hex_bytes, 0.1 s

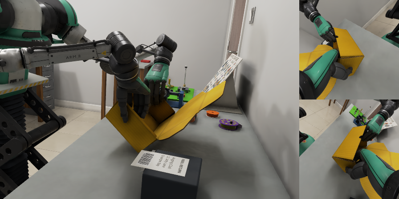R -47 235 659, -2 100 -5, 32 6 95, 4, tips 16 42 121, 21 61 124, 4 61 124, -13 61 122, -28 62 109. L 23 233 867, 3 100 6, 33 -6 94, 3, tips 15 -43 121, 21 -61 124, 4 -61 124, -12 -62 122, -28 -62 109. Base. Camera 344, 2 26 97, 100 -8 0

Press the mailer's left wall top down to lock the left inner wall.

800800800800800800FFF8098057F48008008008008008008008008008007F3800800800800800800800FFF8007F07F97FE80C80580080080080080080080080C800800800800
